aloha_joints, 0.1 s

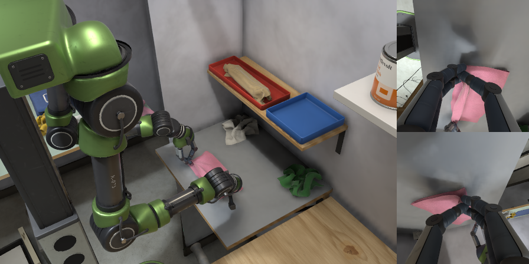R joints -5 -16 101 22 -44 -159, 423 -82 930, 2 58 -82, -97 20 12, 0, tips 0 2 143, 12 5 147, -12 5 147. L joints -18 -19 107 -16 -47 -149, 411 129 925, 7 -9 -99, 99 9 6, 0, tips 0 -2 142, 12 -2 147, -12 -4 147. Torso joints 816. Base. Camera -50 -884 1997, 35 68 -64, 86 -50 -7
[-0.309, -0.325, 1.868, -0.278, -0.821, -2.594, 0.00, 0.000, -0.002, 0.142, 0.012, -0.002, 0.147, -0.012, -0.004, 0.147, -0.088, -0.281, 1.770, 0.380, -0.769, -2.773, 0.00, 0.000, 0.002, 0.143, 0.012, 0.005, 0.147, -0.012, 0.005, 0.147, 0.816, 0.000, 0.000, 0.000]

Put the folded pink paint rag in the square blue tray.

[-0.311, -0.328, 1.870, -0.279, -0.820, -2.592, 0.00, 0.000, -0.017, 0.133, 0.012, 0.017, 0.137, -0.012, 0.014, 0.137, -0.089, -0.283, 1.771, 0.379, -0.767, -2.772, 0.00, 0.000, 0.019, 0.133, 0.012, -0.013, 0.138, -0.012, -0.012, 0.138, 0.816, 0.000, 0.000, 0.000]
